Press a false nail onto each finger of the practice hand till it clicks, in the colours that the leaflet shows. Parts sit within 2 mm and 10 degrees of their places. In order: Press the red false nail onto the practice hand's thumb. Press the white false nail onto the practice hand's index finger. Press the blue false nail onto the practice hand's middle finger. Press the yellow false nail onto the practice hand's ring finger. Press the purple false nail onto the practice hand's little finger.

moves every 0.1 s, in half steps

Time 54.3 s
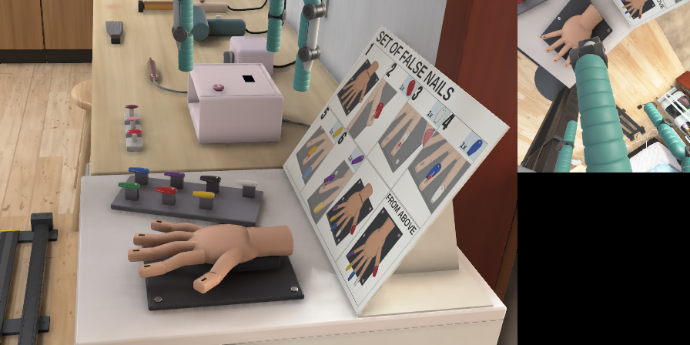C528 R504566425501600500598499521128e449475414

hold
hold
R500502504500504500500
R503506512500510500500
R504510521500516500500
R504512528500522500500
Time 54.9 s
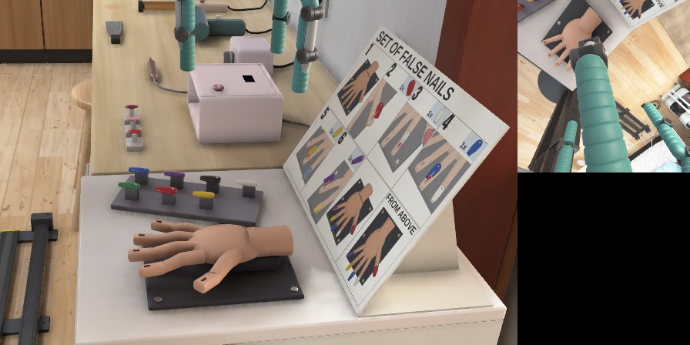C528 R505567428500600500599499514128e450476416

R505516534500528500500e507508533
R505520542500534500500e507510541
R502524548499538498500e508512542
R501526554499544498500e506514546
R499528558500548500500e506516551
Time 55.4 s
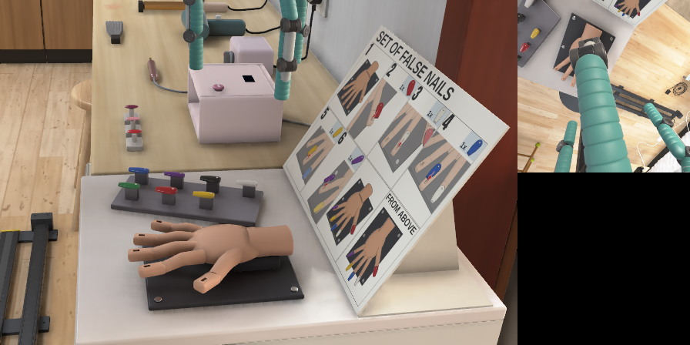C528 R506572438500600500599500485128e452479426

R495532563500552500500e503518553
R491538568499556498500e500520555
R487540565499558498500e495522555
R483540566499562498500e491522556
R477542564499564498500e486524556
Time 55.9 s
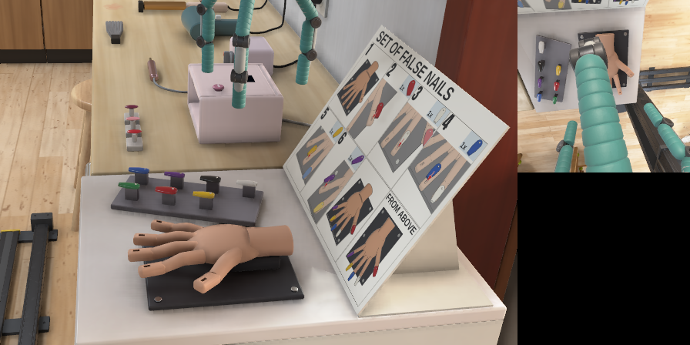C528 R503583457500600500573500432128e452485441

R473546565501564497500e482526554
R468548561501564497500e477528550
R466548558499564498500e476530548
R462546553500562500500e476532544
R461546546502562499500e470532538
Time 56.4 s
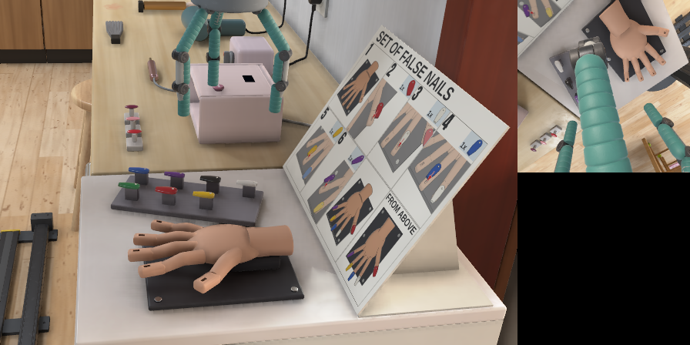C528 R494596473499600500522500402128e447493455

R459546543501560497500e468528535
R460544538499556498500e470530531
R460542530499552498500e470528527
R462538526499548498500e472526523
R464534521500542500500e472524516
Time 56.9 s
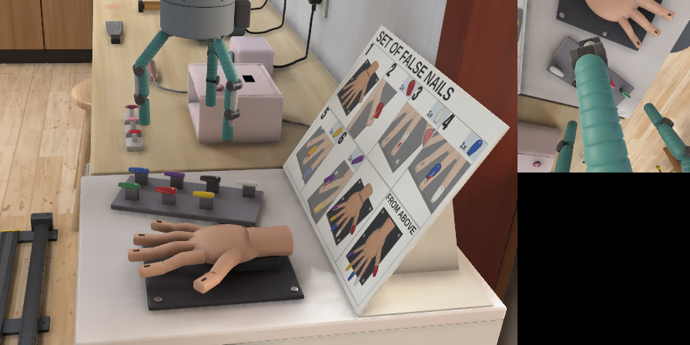C528 R485607482500600500474500404128e439501463

R468532516500538500500e477520512
R473528513500532500500e480520510
R477522512500526500500e478516507
R482516509499520498500
R486512504499514498500
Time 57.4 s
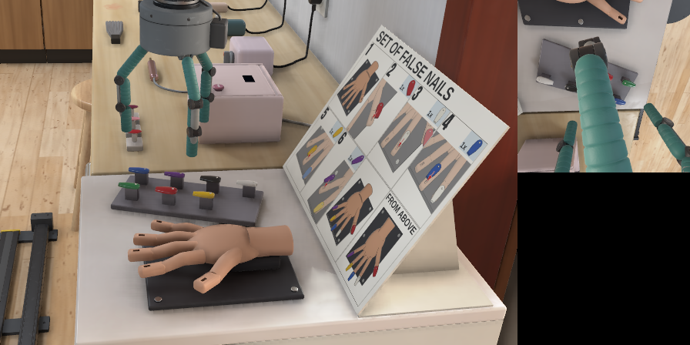C528 R476615487500600500443500418128e434506465

R494508502500508500500
R498502501
hold
hold
hold
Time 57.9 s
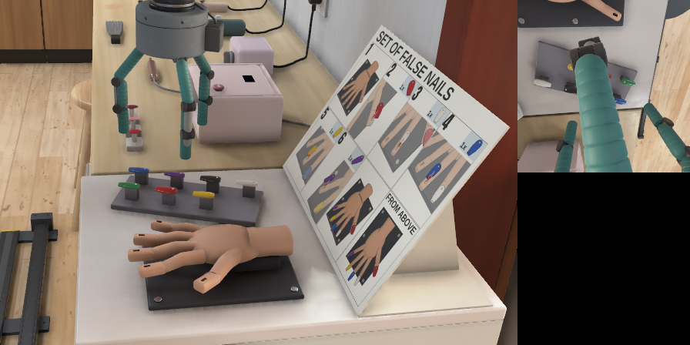C528 R475616487500600500440500420128e434507466

R500510500500500500460
R500520500500500500460
R499530503500502500460
R498536504502502499460
R498538504502500499460
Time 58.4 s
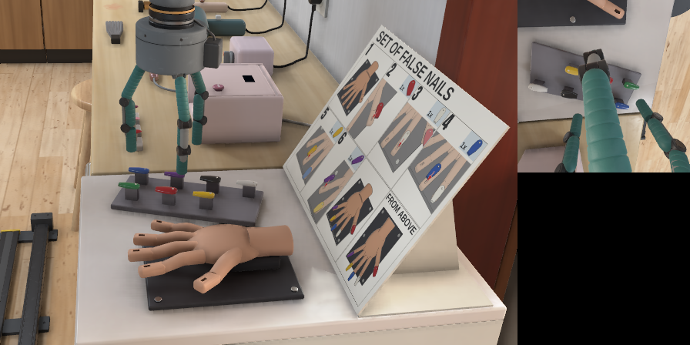C528 R475623487500600500440500420100e435510467

R498536504500502500460
R499530503500502500460
R498524501500500500460
R500514500502500499466
hold
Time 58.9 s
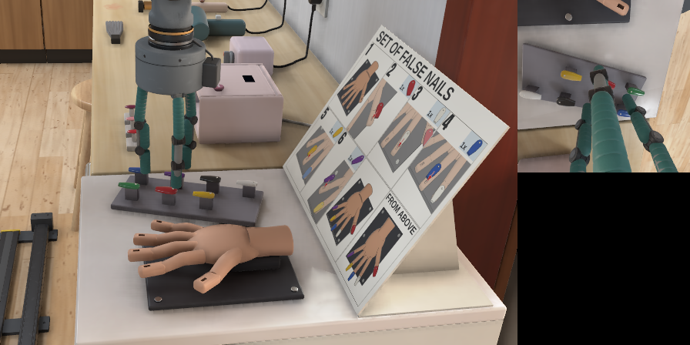C528 R475629488500600501439500421055e437515468

hold
hold
hold
R494510502497500499490
R487522501
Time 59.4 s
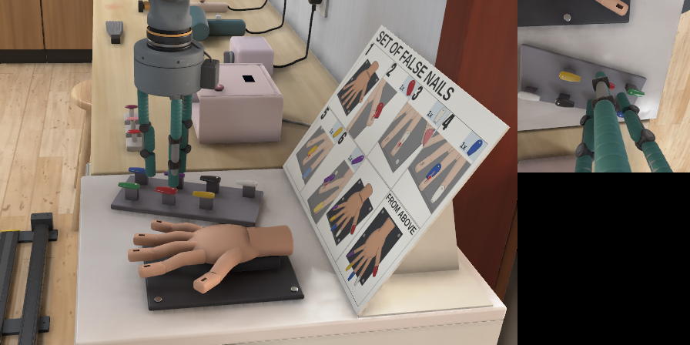C528 R474631488500600500439500421037e437516468

R487526501
R493522500
R496516500
R498512501
R500508500
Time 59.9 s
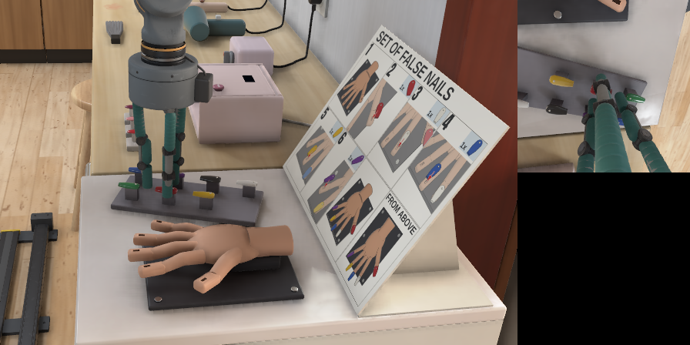C528 R472636488500600499439500421034e436519469

hold
hold
R500500500500500500478
hold
hold
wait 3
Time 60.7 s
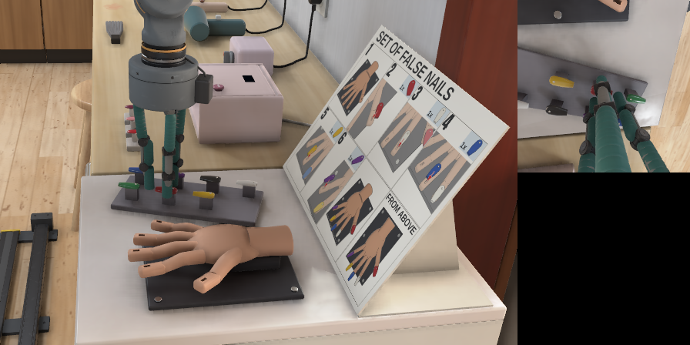C528 R472636488500600499439500421025e437520469

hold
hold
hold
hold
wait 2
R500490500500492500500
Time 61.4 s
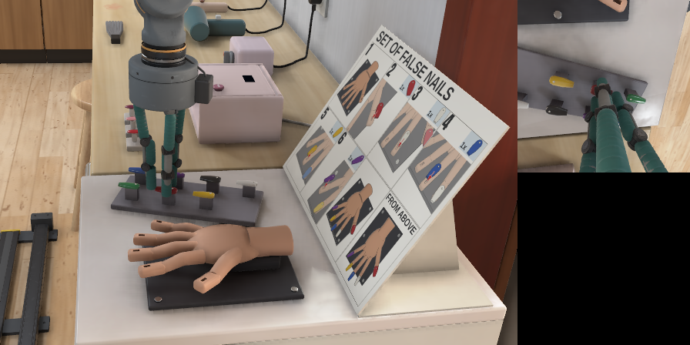C528 R472636488500600499439500421022e437520469

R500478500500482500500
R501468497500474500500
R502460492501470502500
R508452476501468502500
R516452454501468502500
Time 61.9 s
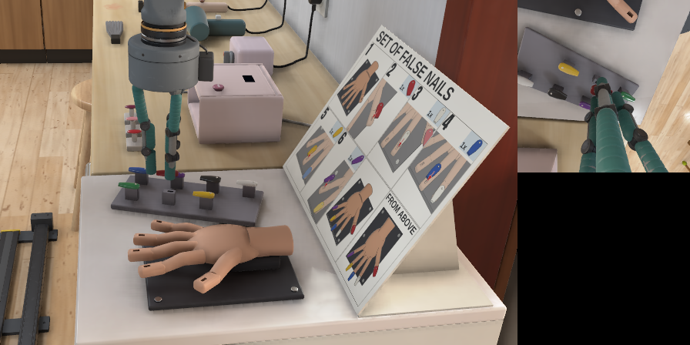C528 R473627486501600500460500408023e435512467

R523468428498468501500
R529488412498468501500
R534500405499466503500
R534502405501466502500
R533504403500468500500
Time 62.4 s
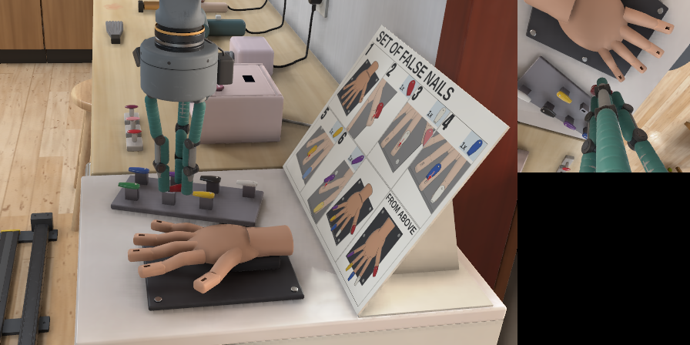C528 R481623463500600501490501400022e442506453

R531504404497468499500
R531504404497466499500
R532504406500466500500e525508443
R529504412500468500500
R524504423500468500500
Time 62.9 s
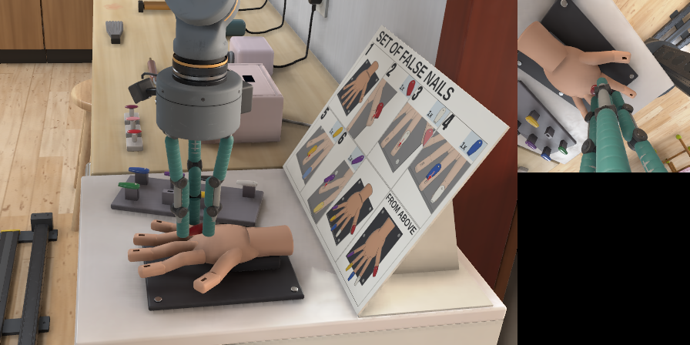C528 R490624437500600500521500402022e450507437

R521504439500472500500
R516502459498480501500
R508500479497488499500
R503500493
hold
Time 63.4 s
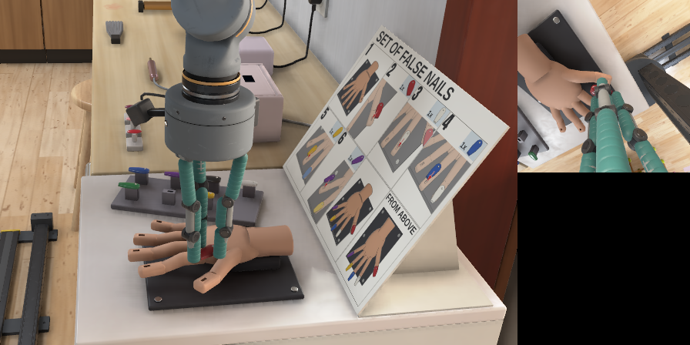C528 R493624427500600500537500407022e453507431

hold
R496510490
R491522482500498500500
R491524482
R494520487
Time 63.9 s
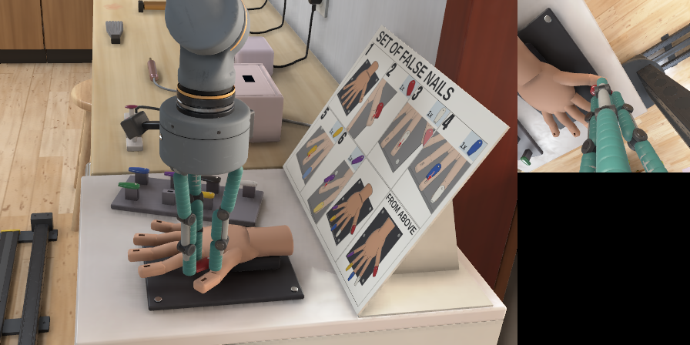C528 R492627425500600499537499407022e454509430

R497516492
R499514498
R500510500
R500506500
R500506500
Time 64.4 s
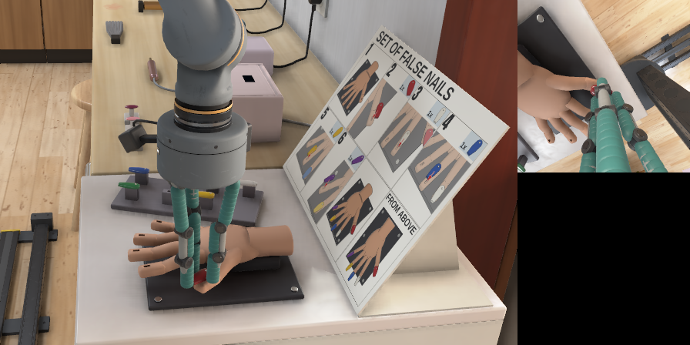C528 R492631424500600499537499407022e455511429

hold
hold
R500502500
hold
hold
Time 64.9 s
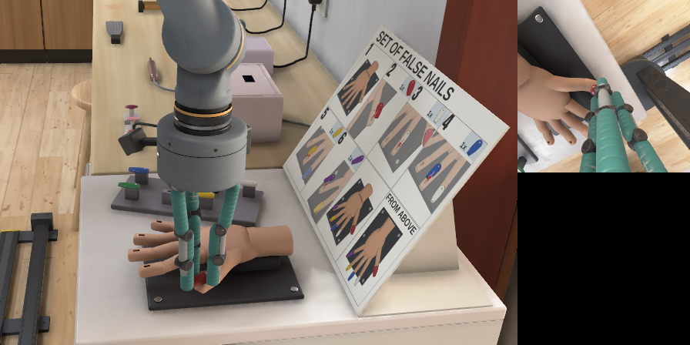C528 R492632424500600499537499407022e455512429

R500504500503500501500
R500508500
R500512500500500500500
R501516502
R501516502
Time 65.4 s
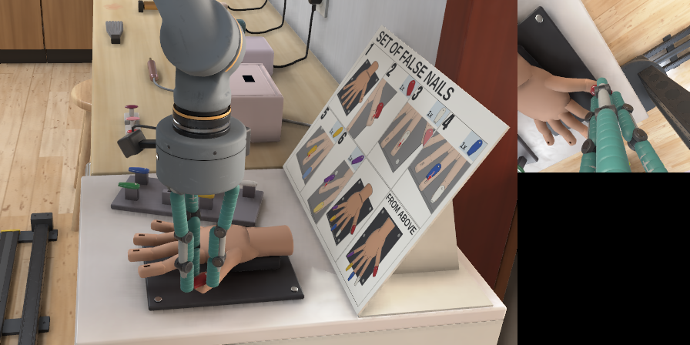C528 R492633423501600500538500407022e455513428

R501514502
R501508502
R501502502
R501498502
R501496502
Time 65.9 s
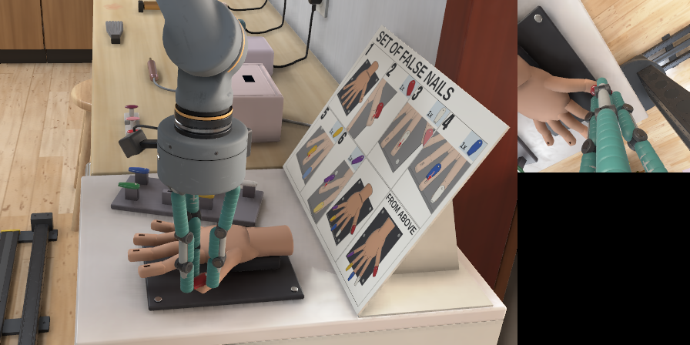C528 R492633423500600500538500407022e455512428

hold
hold
hold
R501498502502500499510
R501500502
hold
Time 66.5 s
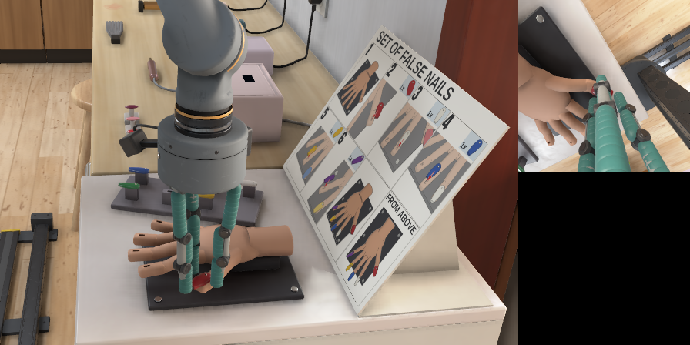C528 R492632424500600500538500407032e455512428

R500500500500500500500
R500498500
R498486501500508500500
R500470504500518500512
R502460515500526500500
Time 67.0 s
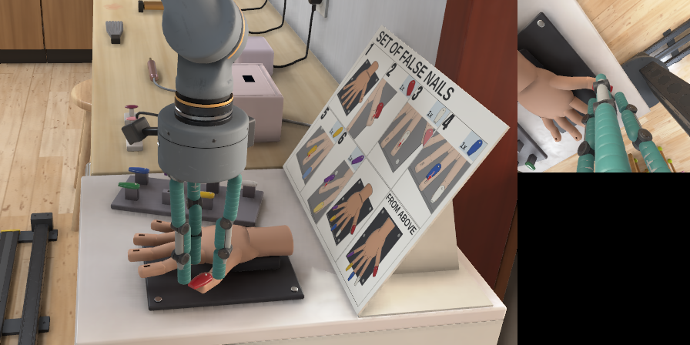C528 R492628424501600500529500404037e454510429

R506458532500530500500
R512466563498534501500
R518480591498534501500
R522492605500532500500
R520500606500532500500
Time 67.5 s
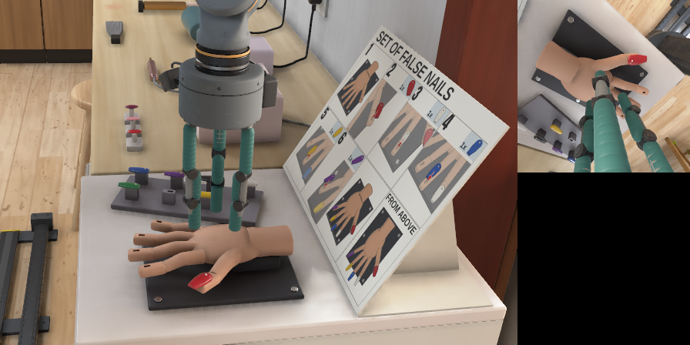C528 R496622446500600499499499400044e452508441

R520502606500534500500
R522502605502534499500
R523502606502534499500
R521504607502534499500
R523504606501532497500
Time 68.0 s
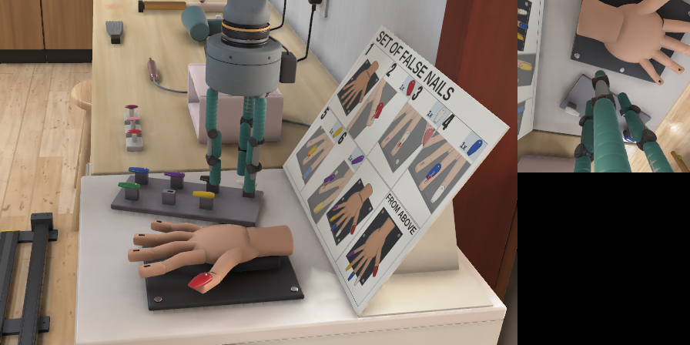C528 R501622475499600499467499406044e455516458

R521506603501532497500
R519516592502534499500
R517526579502532499500
R515530557503528498500
R509528537503522498500
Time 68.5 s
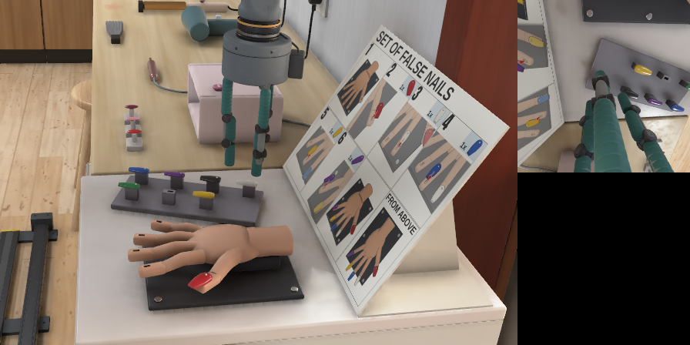C528 R505628496499600499441499419044e459529470

R505516516
R503506505
R503500501502500499500
R500500500
R500502500500500500485
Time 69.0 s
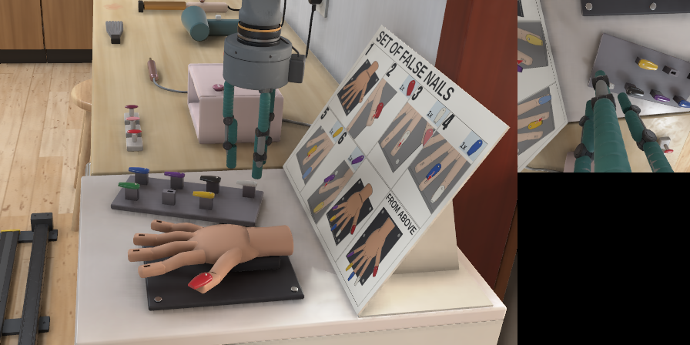C528 R506629498500600500439500421044e459531471

R494512502
R488522500
R487524501
R491522501
R494518502
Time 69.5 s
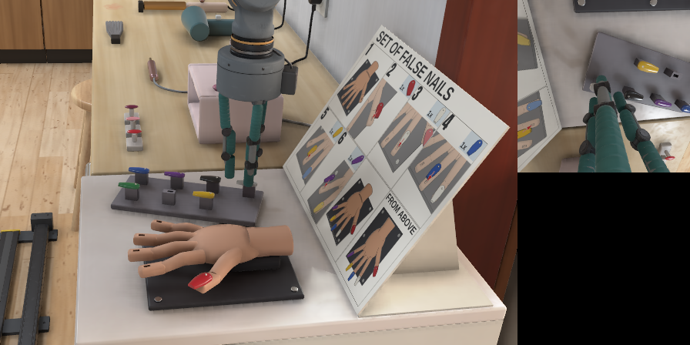C528 R503635498500600500439500421029e458534472

R498514501
hold
R502502499
R502502499502500499480
R500502500
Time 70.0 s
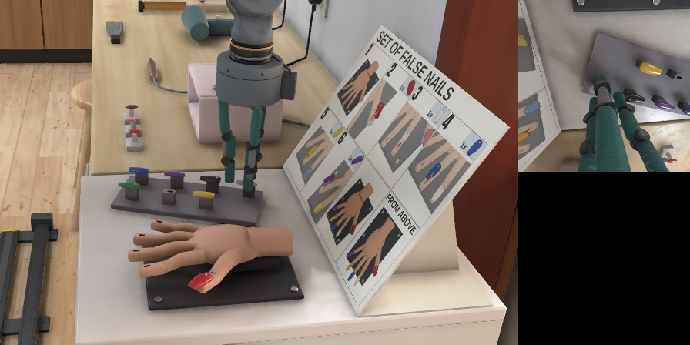C528 R503636498500600500439500421025e458535472

hold
hold
hold
hold
hold
hold
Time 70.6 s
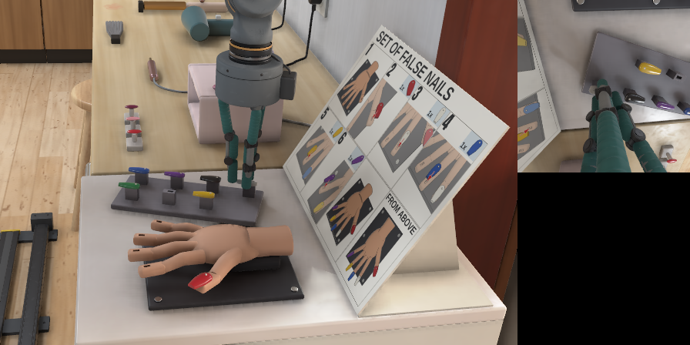C528 R503636498500600500439500421017e458535472

R500490500500496500500
R500480500500492500500
R499468498500488500500
R497462492498484501500
R490452478498482501500
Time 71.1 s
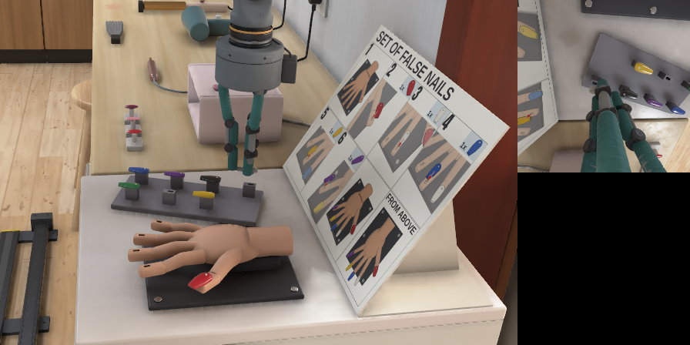C528 R503629497500600500448500415017e457530471

R483450459500484500500
R472466437500484500500
R464486418498484501500e472460461
R462498411498484501500
R462502408497484502500
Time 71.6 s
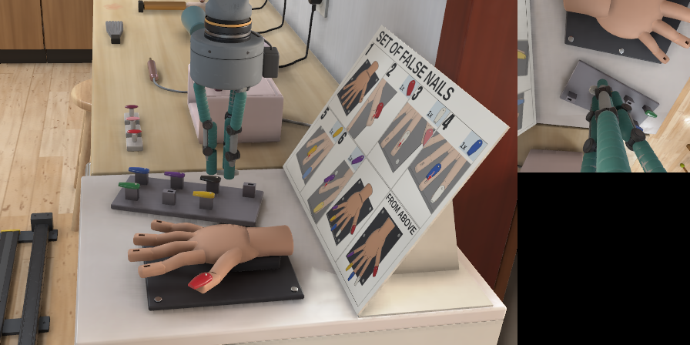C528 R495623477501600501462501408017e449516461

R463504409497484502500
R463504409499484503500
R462504411499484503500
R462504411498484501500
R462504411498484501500
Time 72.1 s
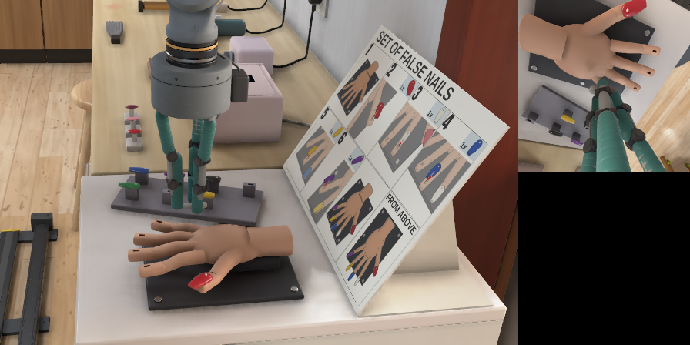C528 R485624452501600501476501403017e444508448

R464504411498484501500
R467502419498484501500
R469502430498486501500
R476502444498488501500
R481504460498490501500
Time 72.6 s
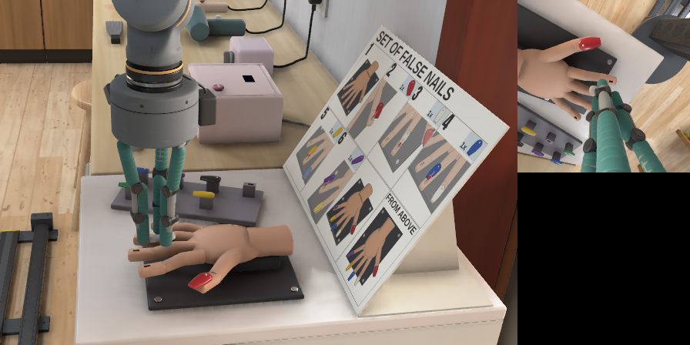C528 R477624433501600500489501401017e441504435

R492502479498494501500
R498500494
hold
hold
R488510496
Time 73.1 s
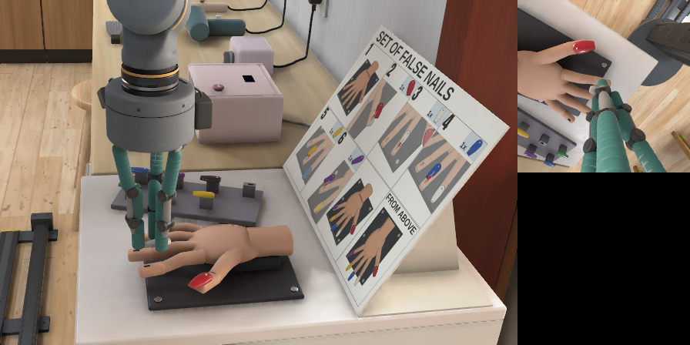C528 R476625431500600500491500400017e441503434

R479520492
R477524493500502500500
R483522496
R492516498
R497512499
